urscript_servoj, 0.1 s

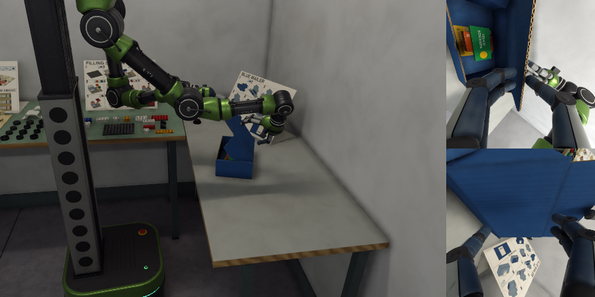R joints 10 41 57 23 -98 -145, 633 -190 982, -44 70 -56, -60 23 77, 98, tips 0 -58 146, 12 57 147, -12 57 147. L joints -49 0 112 -58 -34 -128, 529 -136 1053, 74 -28 -62, 58 -22 79, 13, tips 0 16 145, 12 -15 146, -12 -14 146. Torso joints 676. Base. Camera 145 -1480 1613, 24 85 -46, 97 -25 4
servoj([0.1778, 0.7072, 0.9871, 0.4087, -1.7058, -2.5255]) # right
rq_move(57) # right
set_thumb([0.000, -0.058, 0.146]) # right
set_index([0.012, 0.057, 0.147]) # right
set_middle([-0.012, 0.057, 0.147]) # right
servoj([-0.8566, -0.0039, 1.9566, -1.0130, -0.5904, -2.2369]) # left
rq_move(228) # left
set_thumb([0.000, 0.016, 0.145]) # left
set_index([0.012, -0.015, 0.146]) # left
set_middle([-0.012, -0.014, 0.146]) # left
set_torso([0.676])
set_base([0.000, 0.000, 0.0000])

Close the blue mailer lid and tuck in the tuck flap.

servoj([0.1774, 0.7017, 0.9940, 0.4095, -1.7062, -2.5244]) # right
set_index([0.012, 0.056, 0.147]) # right
set_middle([-0.012, 0.056, 0.147]) # right
servoj([-0.8648, -0.0461, 1.9152, -1.1926, -0.5411, -2.0405]) # left
rq_move(227) # left
set_middle([-0.012, -0.015, 0.146]) # left
set_base([0.000, 0.000, 0.0001])
